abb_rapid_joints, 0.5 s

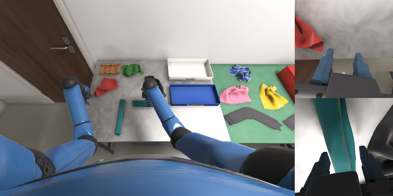R joints -25 20 74 -4 -87 -63, 542 -14 54, 14 -1 -99, 99 -2 14, 58. L joints 23 14 93 4 -99 -130, 516 382 111, 15 -1 -99, -94 32 -14, 40. Torso joints 806. Base. Head 0 60. Camera 97 0 865, 50 0 -87, 0 -100 0
T_ROB_R: MoveAbsJ [-25.2,19.7,74.1,-3.7,-86.8,-63.4], vmax, fine, tool0;
T_ROB_R: g_MoveTo 57.6;
T_ROB_L: MoveAbsJ [22.5,13.7,92.9,3.6,-98.9,-130.3], vmax, fine, tool0;
T_ROB_L: g_MoveTo 40.0;
Set_torso [806.0];
Set_base [0.0,0.0,0.0];
Set_head [-0.1,60.2];

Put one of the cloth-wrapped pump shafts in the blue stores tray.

T_ROB_R: MoveAbsJ [-27.0,14.9,76.0,-6.8,-78.2,-60.9], vmax, fine, tool0;
T_ROB_R: g_MoveTo 60.6;
T_ROB_L: MoveAbsJ [22.5,13.6,93.0,3.6,-99.0,-130.3], vmax, fine, tool0;
